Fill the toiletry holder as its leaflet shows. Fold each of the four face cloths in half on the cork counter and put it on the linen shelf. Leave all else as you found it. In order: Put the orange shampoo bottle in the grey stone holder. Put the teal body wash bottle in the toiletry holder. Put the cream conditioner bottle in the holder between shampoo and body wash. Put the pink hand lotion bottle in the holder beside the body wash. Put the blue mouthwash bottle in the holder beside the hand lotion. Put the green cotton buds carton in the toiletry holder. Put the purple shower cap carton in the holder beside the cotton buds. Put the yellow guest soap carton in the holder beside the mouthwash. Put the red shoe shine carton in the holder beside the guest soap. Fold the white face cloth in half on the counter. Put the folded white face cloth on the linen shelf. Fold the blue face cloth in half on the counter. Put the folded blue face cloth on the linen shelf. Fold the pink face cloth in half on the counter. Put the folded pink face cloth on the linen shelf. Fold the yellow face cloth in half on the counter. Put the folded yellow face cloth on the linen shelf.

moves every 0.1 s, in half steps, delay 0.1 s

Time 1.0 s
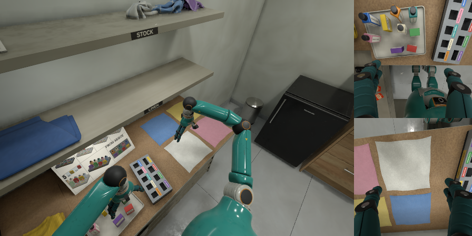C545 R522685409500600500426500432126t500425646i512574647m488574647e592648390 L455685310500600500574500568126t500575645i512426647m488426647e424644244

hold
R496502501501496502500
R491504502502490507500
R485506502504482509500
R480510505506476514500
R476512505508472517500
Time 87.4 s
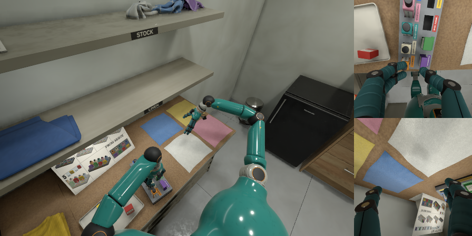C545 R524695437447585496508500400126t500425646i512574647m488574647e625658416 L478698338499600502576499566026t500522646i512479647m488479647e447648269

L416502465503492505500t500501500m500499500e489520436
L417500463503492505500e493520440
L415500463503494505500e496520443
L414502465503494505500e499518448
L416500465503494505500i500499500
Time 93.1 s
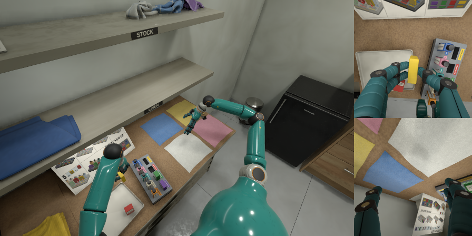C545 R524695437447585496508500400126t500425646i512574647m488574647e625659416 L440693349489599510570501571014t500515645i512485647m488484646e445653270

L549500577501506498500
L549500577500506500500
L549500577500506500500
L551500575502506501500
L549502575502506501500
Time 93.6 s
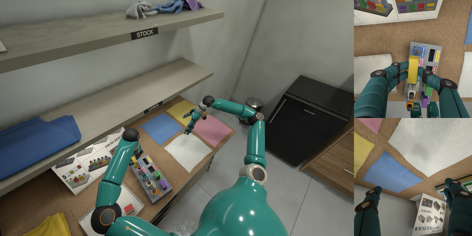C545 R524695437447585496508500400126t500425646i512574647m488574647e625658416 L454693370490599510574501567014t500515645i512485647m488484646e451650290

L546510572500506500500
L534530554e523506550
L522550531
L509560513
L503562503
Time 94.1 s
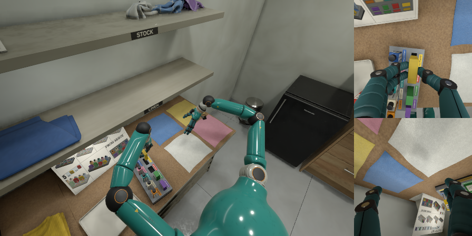C545 R524695437447585496508500400126t500425646i512574647m488574647e625658416 L462703382490599510576501565014t500515645i512485647m488484646e455653302

L498552499
L498536499
L501518498500502500500
hold
L500500500
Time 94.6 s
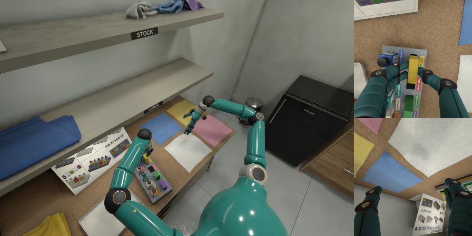C545 R524695437447585496508500400126t500425646i512574647m488574647e625658416 L462711382490599511577501564014t500515645i512485647m488484646e453657302

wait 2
L499502502
L499504502
L499510502
L500514500
L500518500
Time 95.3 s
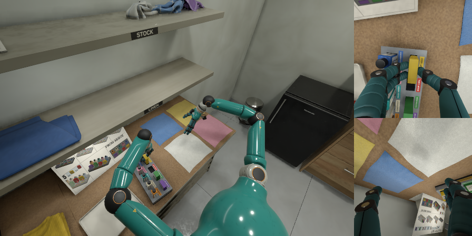C545 R524695437447585496508500400126t500425646i512574647m488574647e625658416 L462713382490599511577501564014t500515645i512485647m488484646e453658302

L500520500
L500522500
L500522500
L500518500
L500514500
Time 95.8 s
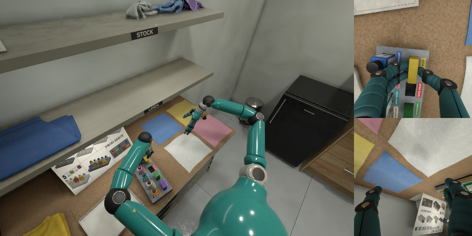C545 R524695437447585496508500400126t500425646i512574647m488574647e625658416 L462719382490599511577501564014t500515645i512485647m488484646e452661302

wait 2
Lt500494498i500505498m500504498
Lt500498500i500502500m500502500
Lt500501500i500499500m500499500
Lt500502500i500498500m500498500
Lt500503500i500497500m500497500
L500502500t500503500i500497500m500497500
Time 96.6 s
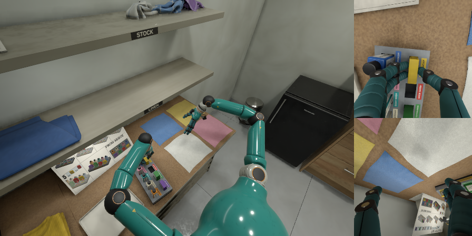C545 R524695437447585496508500400126t500425646i512574647m488574647e625658416 L462720382490599511577501564018t500518646i512483647m488482646e452661302

Lm500498500
Li500498500
Lt500501500
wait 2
L500488500
L500474500
L500460500
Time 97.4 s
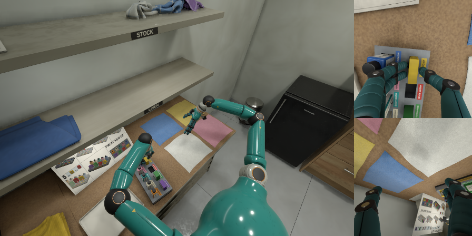C545 R524695437447585496508500400126t500425646i512574647m488574647e625658416 L462718382490599511577501564023t500521646i512480647m488480646e452660302

L500450500e511474499
L500444500e513470499
L499442498
L498444491500504500500
L495450480500510500500t500501500i500499500m500499500
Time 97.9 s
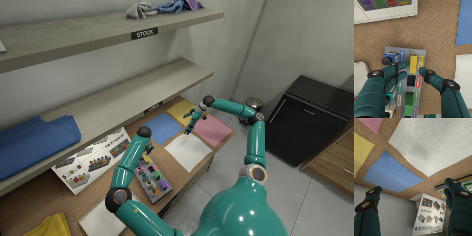C545 R524695437447585496508500400126t500425646i512574647m488574647e625658416 L462704382490599511577501564023t500521646i512480647m488480646e455653301

L494468469498520499500
L493486460496530501500t500502500i500498500
L492498454496534501500t500501500i500499500m500499500
L491500452498536499500t500501500i500499500m500499500
L491500452496536499500m500499500
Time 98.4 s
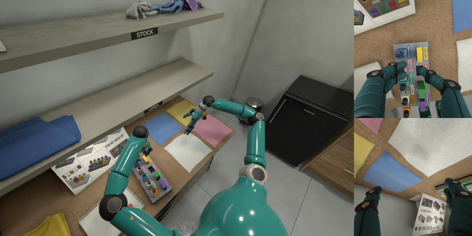C545 R524695437447585496508500400126t500425646i512574647m488574647e625659416 L460698372492599511590502544026t500522646i512479647m488479646e450653291

L491502452496534501500t500501500i500499500m500499500
L491500452496534501500m500499500
L492500450496534501500t500501500i500499500m500499500e488498455
L492500450496534499500m500499500
L491500452496534499500t500501500i500499500m500499500
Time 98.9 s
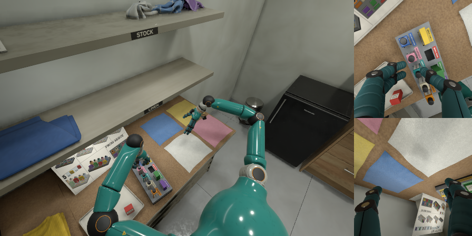C545 R524695437447585496508500400126t500425646i512574647m488574647e625658416 L458698359495599509599504512028t500523646i512478647m488478647e446654279

L491500452496534501500t500501500m500499500
L491500452496534501500t500502500i500498500m500498500
L491500452496536499500t500501500m500499500
L491500452496536499500t500501500m500499500
L491500452496534501500
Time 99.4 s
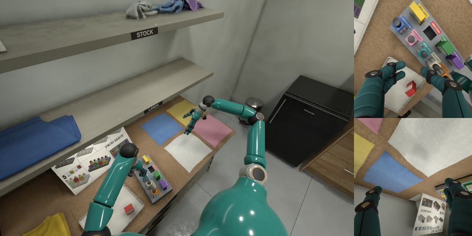C545 R524695437447585496508500400126t500425646i512574647m488574647e625658416 L455698345498600507598503479032t500525646i512476647m488476647e444656267

L493500452496534501500t500501500i500499500m500499500
L494500450496534501500
L492500450496534501500t500501500m500499500
L491500452496534499500m500499500
L491500452496534499500t500501500i500499500m500498500
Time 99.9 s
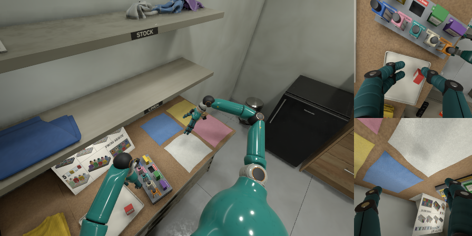C545 R524695437447585496508500400126t500425646i512574647m488574647e625658416 L453698332499600504586503449034t500526646i512475647m488475647e443658256

L491500452496534501500
L491500452496534501500t500502500i500498500
L492502454496534499500e508502459
L493506458496534499500e509500461
L494518465498526501500
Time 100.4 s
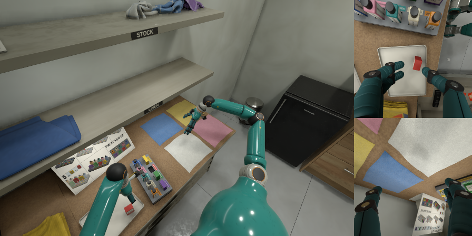C545 R524695437447585496508500400126t500425646i512574647m488574647e625659416 L451698319501600501565501424037t500528646i512473647m488474647e445659245

L495534474498516501500
L498548485498508499500
L499554496
L500550500
L500546500
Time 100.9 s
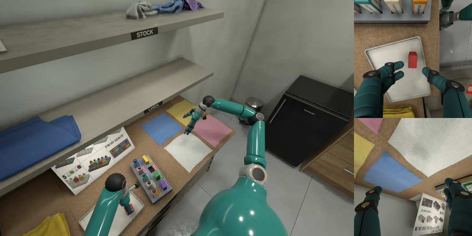C545 R524695437447585496508500400126t500425646i512574647m488574647e625659416 L450709314500600500556499417038t500528646i512473647m488474647e445663240

L500544500
L500542500
L500534500
L500524500
L500512500
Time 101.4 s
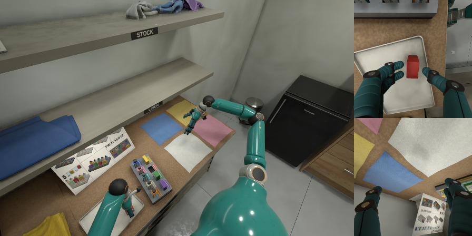C545 R524695437447585496508500400126t500425646i512574647m488574647e625659416 L450720314500600500556499417038t500528646i512473647m488474647e445665239

hold
L500500500
hold
Lt500495500i500506500m500505500
Lt500494500
Lt500494500i500506500m500505500
Lt500494500i500507500m500505500
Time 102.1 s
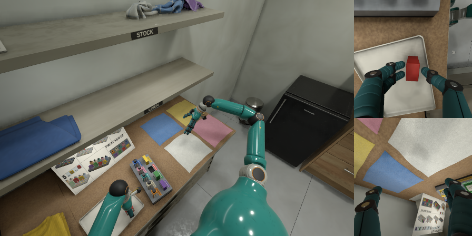C545 R524695437447585496508500400126t500425646i512574647m488574647e625659416 L450721314500600500556499417029t500524646i512478647m488477647e445665239

Lt500494500i500506500m500505500
Lt500497500i500507500m500505500
Lt500497498i500503498m500502499
Lt500493497i500505497m500504498
Lt500490496i500506497m500505498
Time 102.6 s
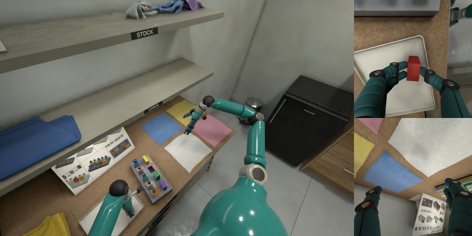C545 R524695437447585496508500400126t500425646i512574647m488574647e625659416 L450721314500600500557500418022t500521646i512482647m488481647e445665239

Li500507498
hold
Lm500506498
Lt500492498
L500498500
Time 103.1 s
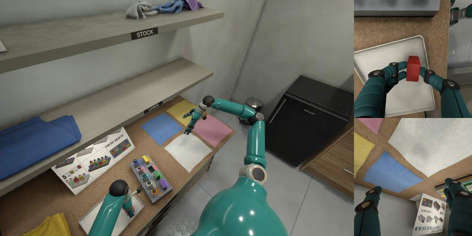C545 R524695437447585496508500400126t500425646i512574647m488574647e625659416 L450721314500600500557499417021t500520645i512482647m488481646e445665239

L500486500
L500470500
L500452500
L500438500
L500432500
